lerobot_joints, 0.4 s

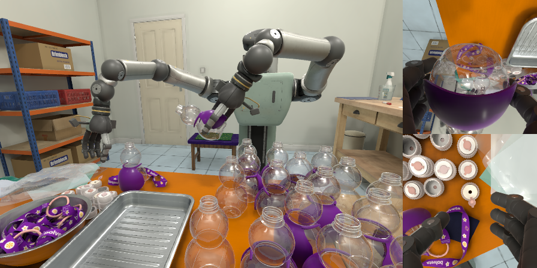R joints 123 48 -138 55 -71 23 -151, 632 -593 814, 19 -11 -98, -41 -91 2, 53, tips 0 -36 145, 23 35 147, 0 35 147, -23 34 147. L joints 116 -1 -107 60 -47 49 -9, 601 -183 929, -9 -58 -81, 100 -8 -5, 87, tips 0 53 144, 23 -47 147, 0 -52 147, -23 -46 147. Torso joints 495. Camera 1229 -74 1061, -95 -21 -25, -21 98 -2
{"right_j1.pos": 122.5, "right_j2.pos": 48.4, "right_j3.pos": -138.5, "right_j4.pos": 55.3, "right_j5.pos": -71.4, "right_j6.pos": 23.4, "right_j7.pos": -151.2, "right_grip.pos": 42, "right_thumb_x.pos": 0.0, "right_thumb_y.pos": -36.1, "right_thumb_z.pos": 144.8, "right_index_x.pos": 23.0, "right_index_y.pos": 34.9, "right_index_z.pos": 146.8, "right_middle_x.pos": 0.0, "right_middle_y.pos": 34.5, "right_middle_z.pos": 146.5, "right_ring_x.pos": -23.0, "right_ring_y.pos": 34.4, "right_ring_z.pos": 146.5, "left_j1.pos": 116.2, "left_j2.pos": -0.7, "left_j3.pos": -107.1, "left_j4.pos": 59.7, "left_j5.pos": -47.0, "left_j6.pos": 49.2, "left_j7.pos": -9.1, "left_grip.pos": 69, "left_thumb_x.pos": 0.0, "left_thumb_y.pos": 53.0, "left_thumb_z.pos": 144.4, "left_index_x.pos": 23.0, "left_index_y.pos": -47.1, "left_index_z.pos": 146.5, "left_middle_x.pos": 0.0, "left_middle_y.pos": -51.6, "left_middle_z.pos": 146.6, "left_ring_x.pos": -23.0, "left_ring_y.pos": -46.0, "left_ring_z.pos": 146.6, "t1.pos": 495.2}

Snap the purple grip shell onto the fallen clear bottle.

{"right_j1.pos": 114.0, "right_j2.pos": 43.4, "right_j3.pos": -139.6, "right_j4.pos": 43.6, "right_j5.pos": -69.0, "right_j6.pos": 30.4, "right_j7.pos": -154.8, "right_grip.pos": 42, "right_thumb_x.pos": 0.0, "right_thumb_y.pos": -36.4, "right_thumb_z.pos": 144.7, "right_index_x.pos": 23.0, "right_index_y.pos": 35.4, "right_index_z.pos": 146.5, "right_middle_x.pos": 0.0, "right_middle_y.pos": 33.5, "right_middle_z.pos": 146.5, "right_ring_x.pos": -23.0, "right_ring_y.pos": 33.8, "right_ring_z.pos": 146.7, "left_j1.pos": 116.7, "left_j2.pos": -1.5, "left_j3.pos": -109.3, "left_j4.pos": 55.9, "left_j5.pos": -44.6, "left_j6.pos": 55.4, "left_j7.pos": -14.7, "left_grip.pos": 57, "left_thumb_x.pos": 0.0, "left_thumb_y.pos": 21.4, "left_thumb_z.pos": 141.7, "left_index_x.pos": 23.0, "left_index_y.pos": -25.0, "left_index_z.pos": 144.4, "left_middle_x.pos": 0.0, "left_middle_y.pos": -30.5, "left_middle_z.pos": 145.5, "left_ring_x.pos": -23.0, "left_ring_y.pos": -25.0, "left_ring_z.pos": 144.5, "t1.pos": 495.7}
